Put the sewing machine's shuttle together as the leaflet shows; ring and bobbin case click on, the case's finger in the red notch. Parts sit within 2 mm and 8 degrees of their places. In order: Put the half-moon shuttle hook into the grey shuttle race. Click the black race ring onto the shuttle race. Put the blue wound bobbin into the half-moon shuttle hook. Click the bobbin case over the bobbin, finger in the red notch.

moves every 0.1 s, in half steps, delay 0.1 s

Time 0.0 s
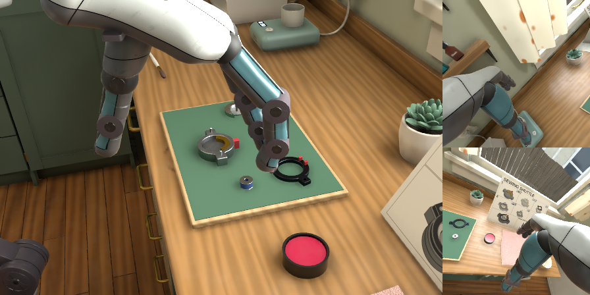C535 R488559338500600500600500490119t521486652i530630654m506630655e400559259 L529547511500600500400500508119t522514652i530370654m506370654e433563570

hold
Ri499500500m500498500
Ri497500500m500476498
Ri494500500m501446482
Ri493500499m502435454
Rm502454449
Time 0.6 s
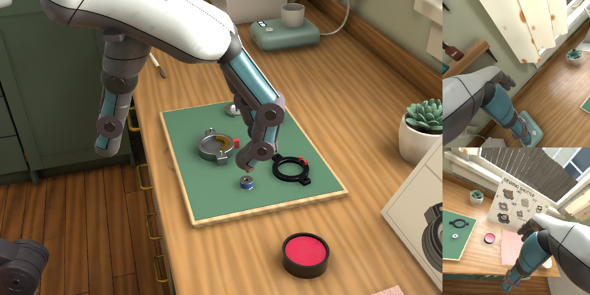C535 R488559338500600500600500490101t521486652i525629653m506586643e400559259 L529547511500600500400500508119t522514652i530370654m506370654e433563570

Rm502481465
hold
Rm500499493
Ri499499500m500500495
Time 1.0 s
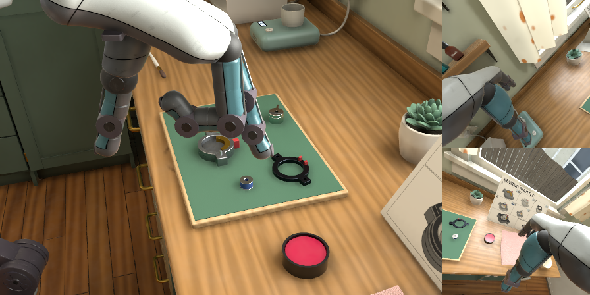C535 R488559338500600500600500490083t521486652i522626654m508554598e400559259 L529547511500600500400500508119t522514652i530370654m506370654e433563570

R501500513t500503501i500496501
R504498532t500507501i500494500
R506498559t500510501i500493499
R509498586t500510501i500493499
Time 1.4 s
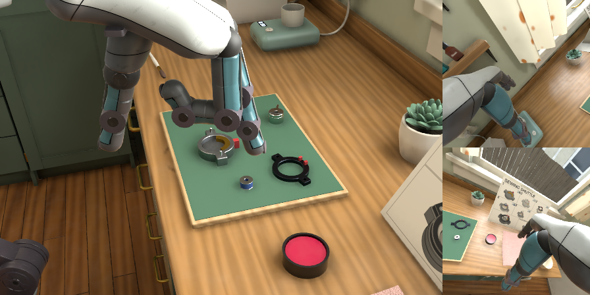C535 R488559342500600500600500490074t522492653i522618656m508554593e406559262 L529547511500600500400500508119t522514652i530370654m506370654e433563570

R511502600t500510500i500492499
R512508605t500510500i500491500
R512514605t500510500i500490500e571468552
R511518604t500510500i500490500e563458553
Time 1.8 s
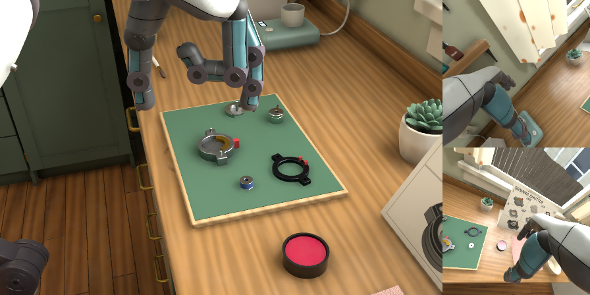C535 R491560364500600500600500490055t522505653i522606655m508554593e423555274 L529547511500600500400500508119t522514652i530370654m506370654e433563570

R509524603t500510500i500490500e566478558
R511532604t500510500i500489500e562474560
R512538605t500510500i501489500e558470562
R511540604t500510500i501489500e559482565
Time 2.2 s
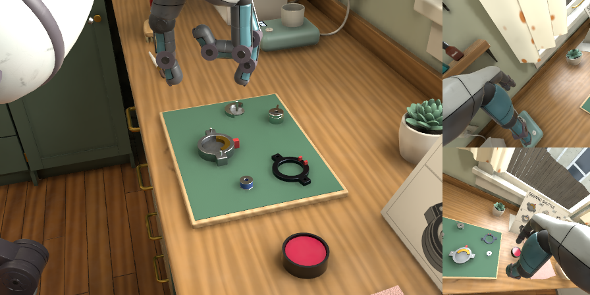C535 R493566387500600499600500490036t522517654i522593655m508554593e437548287 L529547511500600500400500508119t522514652i530370654m506370654e433563570

R509548603t500510500i501489500
R511556604t500510500i501489500
R511562604t500510500i501495500
R511568604t500511500i501495500
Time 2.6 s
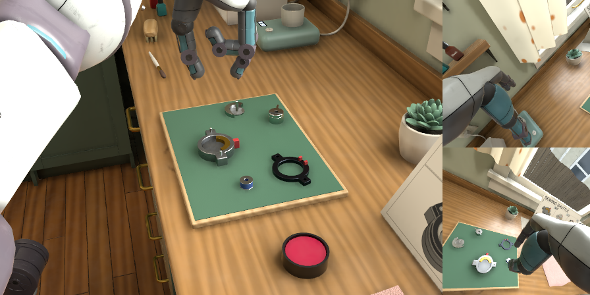C535 R496577410499600499600500490016t522530654i523579655m508554593e451550305 L529547511500600500400500508119t522514652i530370654m506370654e433563570

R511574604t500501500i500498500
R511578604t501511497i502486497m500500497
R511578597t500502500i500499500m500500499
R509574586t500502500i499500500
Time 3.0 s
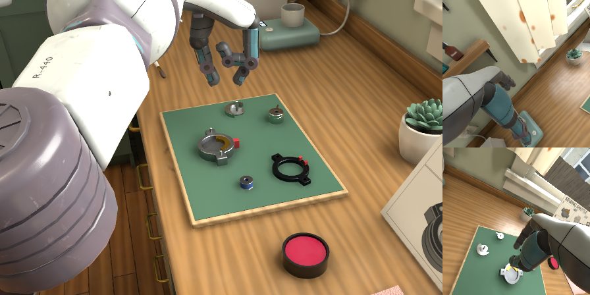C535 R498593433499600499600501490002t522540652i525570654m508554592e462557324 L529547511500600500400500508119t522514652i530370654m506370654e433563570

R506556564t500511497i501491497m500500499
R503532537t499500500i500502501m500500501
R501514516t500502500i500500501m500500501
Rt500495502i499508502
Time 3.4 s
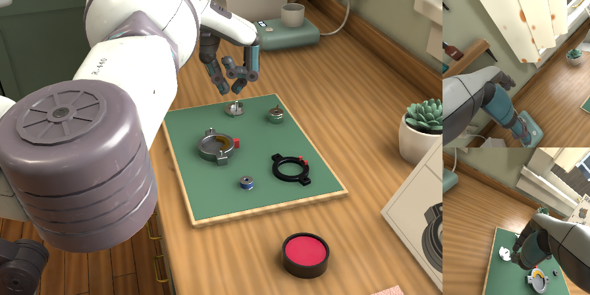C535 R500604445500600499600500490000t522544652i525570654m508554592e466561333 L529547511500600500400500508119t522514652i530370654m506370654e433563570

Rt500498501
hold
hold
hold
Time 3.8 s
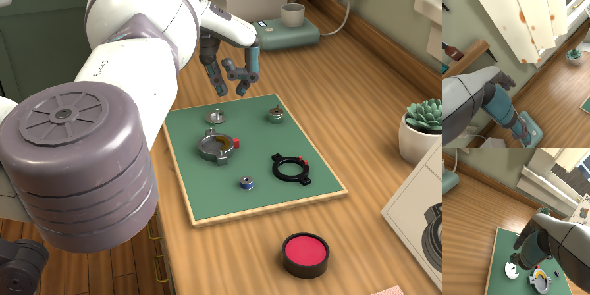C535 R499604445500600500600500490003t521541653i524575655m508554593e466562333 L529547511500600500400500508119t522514652i530370654m506370654e433563570

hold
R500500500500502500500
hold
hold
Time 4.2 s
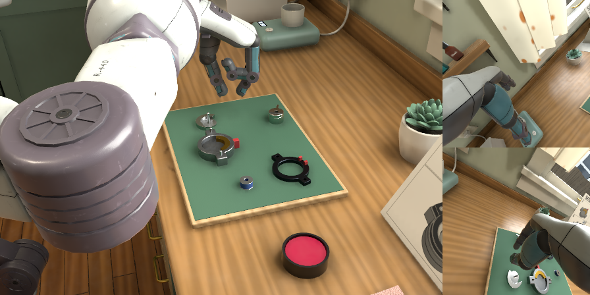C535 R500604445500600500599500490003t521541653i524575655m508554593e466562333 L529547511500600500400500508119t522514652i530370654m506370654e433563570

hold
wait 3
R485496489500496500500
R468492476500492500500
R453494463501490498500
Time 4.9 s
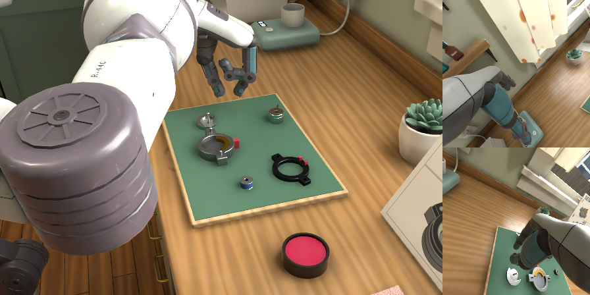C535 R496603443500600500600500492003t521541653i524575655m508554593e465561330 L529547511500600500400500508119t522514652i530370654m506370654e433563570

R446500458502488501500
R459504468502490501500
R477504484500494500500
R492504494499498502500
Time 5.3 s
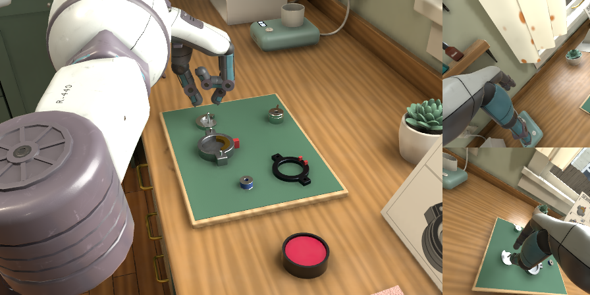C535 R487604436501600501600499499003t521541653i524575655m508554593e461562321 L529547511500600500400500508119t522514652i530370654m506370654e433563570

R498502499
hold
hold
hold
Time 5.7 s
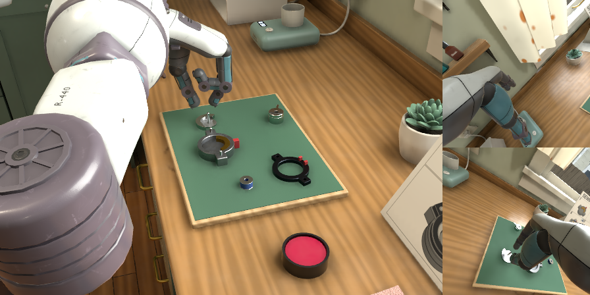C535 R487604436500600500600500499003t521541653i524575655m508554593e461562321 L529547511500600500400500508119t522514652i530370654m506370654e433563570

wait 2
R502502501
R502504504
R504508505
R504510505500498500500
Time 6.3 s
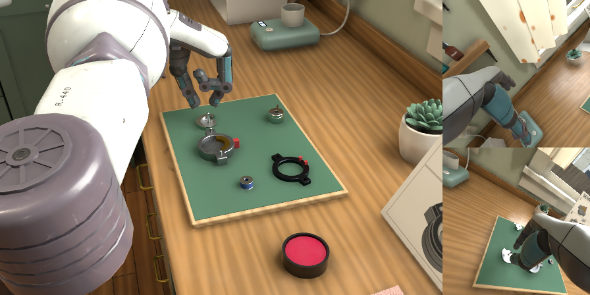C535 R487605437500600500600500500003t521541653i524575655m508554593e461563322 L529547511500600500400500508119t522514652i530370654m506370654e433563570

R502510504
R502510501
R502510501
R500510500
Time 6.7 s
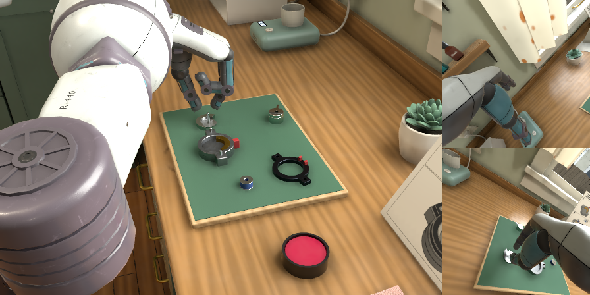C535 R488607437500600500600500500003t521541653i524575655m508554593e461564322 L529547511500600500400500508119t522514652i530370654m506370654e433563570

R500510500
R500508500
R500506500
hold
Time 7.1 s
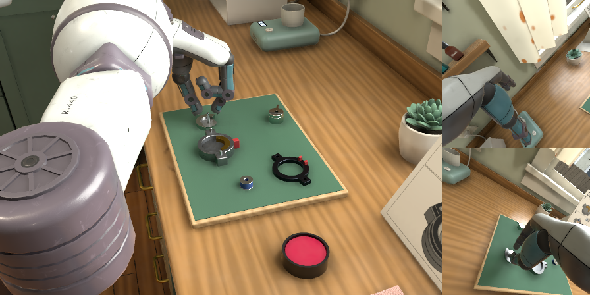C535 R488609438500600500600500500003t521541653i524575655m508554593e461565322 L529547511500600500400500508119t522514652i530370654m506370654e433563570

R500504500
hold
R500504500
hold
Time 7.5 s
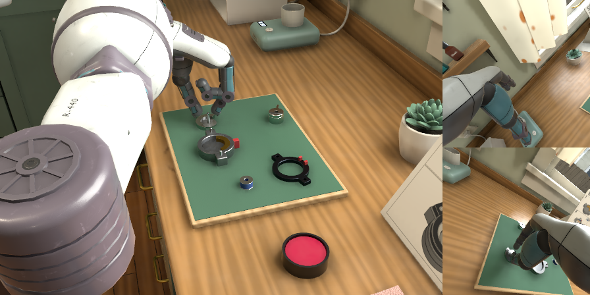C535 R488609438500600500600500500003t521541653i524575655m508554593e461565322 L529547511500600500400500508119t522514652i530370654m506370654e433563570

R500502500
R500502500
R500504500
R500504500
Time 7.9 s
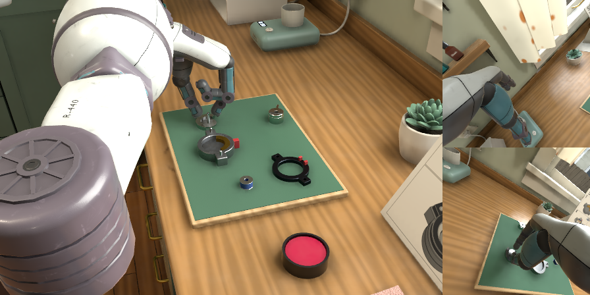C535 R488610438500600500600500500003t521541653i524575655m508554593e461566322 L529547511500600500400500508119t522514652i530370654m506370654e433563570

R500504500
hold
R500502500
R500502500
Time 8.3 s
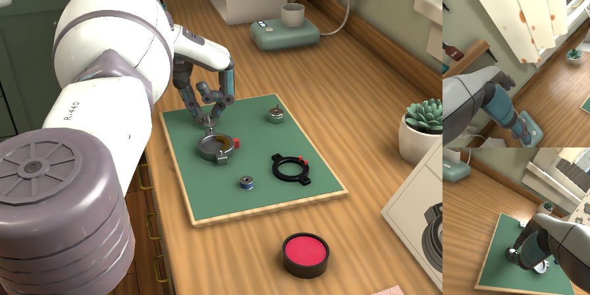C535 R488611438500600500600500500003t521541653i524575655m508554593e461566322 L529547511500600500400500508119t522514652i530370654m506370654e433563570

R500504500
R500504500
hold
R500502500
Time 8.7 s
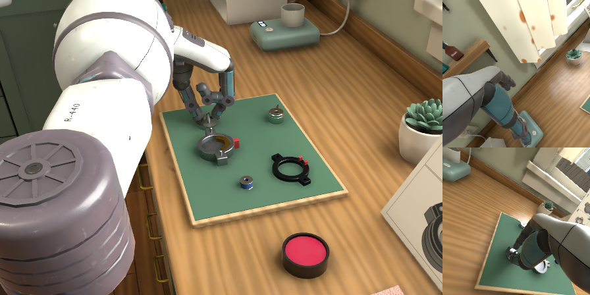C535 R488612438500600500600500500003t521541653i524575655m508554593e461566322 L529547511500600500400500508119t522514652i530370654m506370654e433563570

hold
hold
R500500500
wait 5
R504498498
R506496495
hold
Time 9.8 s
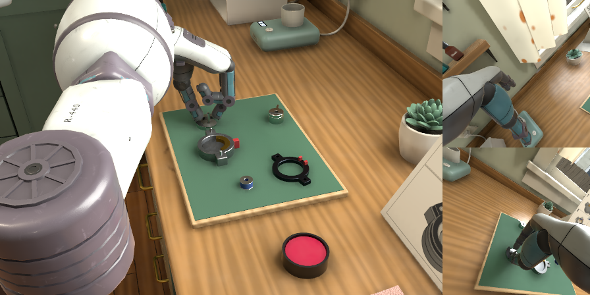C535 R488611437500600500600500500003t521541653i524575655m508554593e461566321 L529547511500600500400500508119t522514652i530370654m506370654e433563570

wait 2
Rt500503500i500499500
Rt500506500i500495500
hold
Rt500505500i501495500
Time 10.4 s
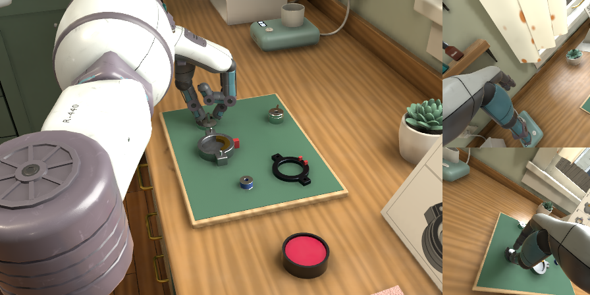C535 R489611437500600500600500500000t521545653i524572655m508554593e461566321 L529547511500600500400500508119t522514652i530370654m506370654e433563570

Rt500505500i501495500
Rt500501500i500497500
Rt500503498i500496498m500500499
Rt501506497i501494497m500499496
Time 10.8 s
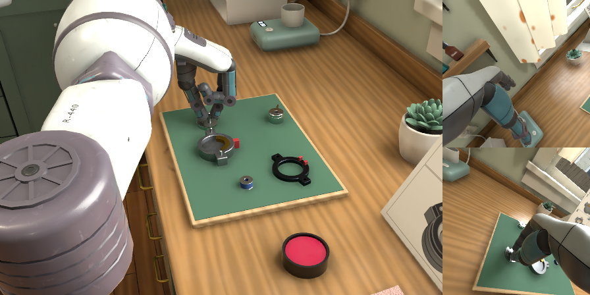C535 R489611437500600500600500500000t521547654i524569656m508554593e461566321 L529547511500600500400500508119t522514652i530370654m506370654e433563570

hold
R500496500t501507498m500500496
R500492500i501494499m500500496
R500484500m500500496
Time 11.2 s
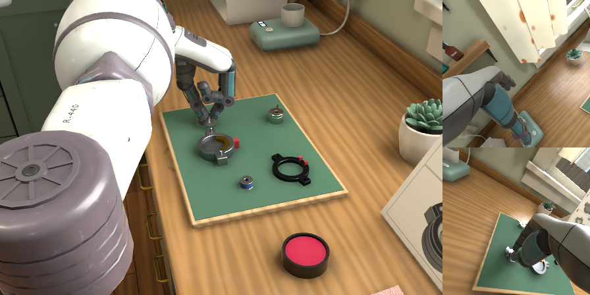C535 R489611437500600500600500500000t522548653i525569655m509554588e461566321 L529547511500600500400500508119t522514652i530370654m506370654e433563570

R500478500m500500496
R500474500
R500474500i501494498m500500496
R500478500
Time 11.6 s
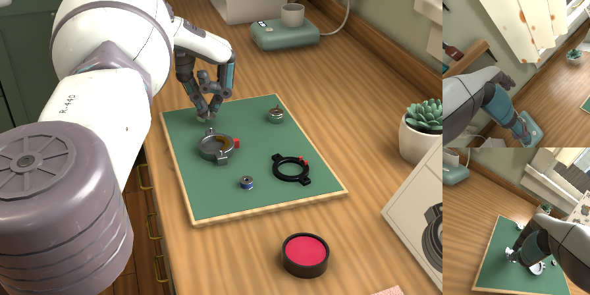C535 R489606437500600500600500500000t521548653i525569655m509554583e461563321 L529547511500600500400500508119t522514652i530370654m506370654e433563570

R500484500
R500492500m500502499
hold
hold
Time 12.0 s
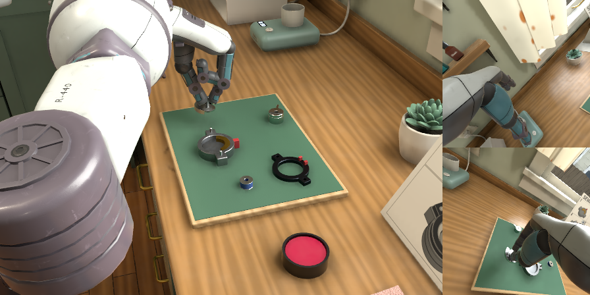C535 R489603437500600500600500500000t521548653i525569655m509555580e461562321 L529547511500600500400500508119t522514652i530370654m506370654e433563570

R502496484499488494500
R503494465498472486500
R502494442501456478500
R501496427504444474500
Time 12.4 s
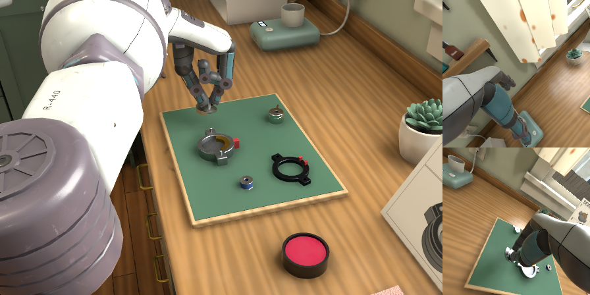C535 R489602432507600500599493515000t522548653i525569655m509556580e455562309 L529547512500600500400500508119t522514652i530370654m506370654e433563570

R502502422508442471500
R503508431509448474500
R503508452507462483500
R502506474505478489500
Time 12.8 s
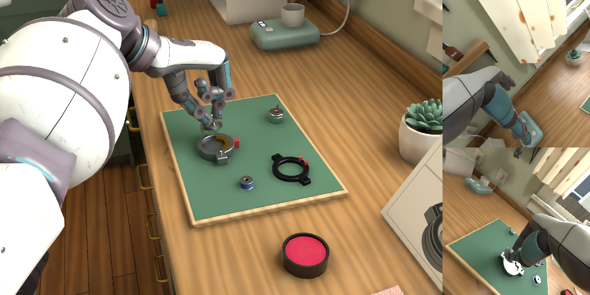C535 R491603417525596509582474551000t521548653i525569655m509556580e435568283 L529547511500600500400500508119t522514652i530370654m506370654e433563570

R501504488
hold
R500500500502500501500
hold
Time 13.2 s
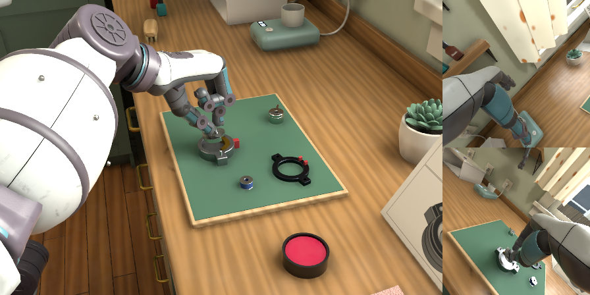C535 R491603415527595513578471555000t522548653i525569655m509556580e431570280 L529547511500600500400500508119t522514652i530370654m506370654e433563570

hold
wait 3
R500502500
R500508500500498500500
R500510500
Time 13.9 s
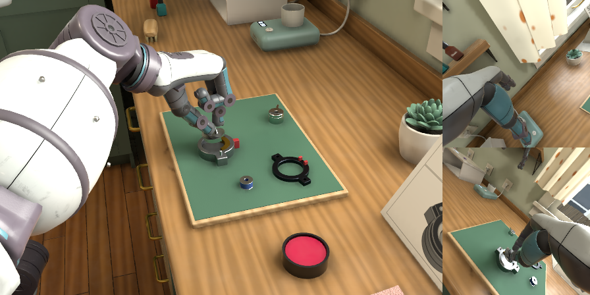C535 R491604415527595513578471555000t522548653i525569655m509556580e431570280 L529547511500600500400500508119t522514652i530370654m506370654e433563570

R501512498500498500500
R501510498
R500510500t502505499
R500508500
